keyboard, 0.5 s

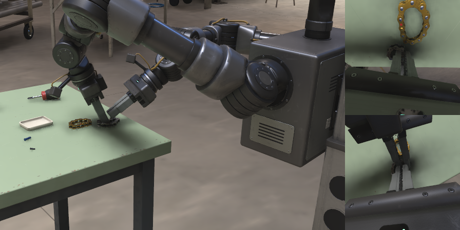R -147 474 1213, -75 60 -29, -35 1 94, 4. L -172 487 1206, 36 92 15, -35 -1 94, 8. Camera 503, 1 37 93, 100 -4 0

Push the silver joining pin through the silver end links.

R> a1 f4 x1 L> x3
